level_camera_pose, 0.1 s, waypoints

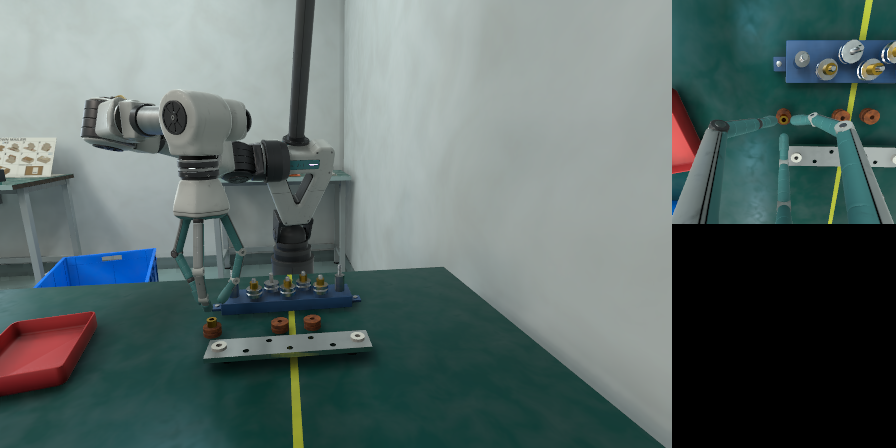R -209 266 560, 0 100 0, 93 0 -37, 24, tips 0 -18 199, 16 9 199, -16 9 199. Base. Camera 329, 0 24 97, 100 0 0
R448566390500600500593500463024t500500500i500500500m500500500 B500500500

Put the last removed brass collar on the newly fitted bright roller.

R448572390500600500593500463025i501500500m499500500
